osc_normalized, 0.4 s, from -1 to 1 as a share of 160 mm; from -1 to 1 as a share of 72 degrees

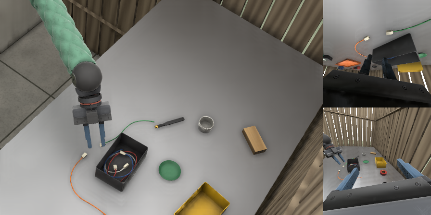R 863 20 244, 28 96 -7, 91 -24 33, 110. L 666 372 77, 54 -36 -76, 67 73 13, 30. Camera 1108 -234 1405, -23 52 -82, 79 59 16

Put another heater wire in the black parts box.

[0.001, 0.006, -0.001, 0.000, 0.000, 0.000, -1.00, -0.111, -0.041, -0.089, -0.109, 0.026, -0.368, 0.46]
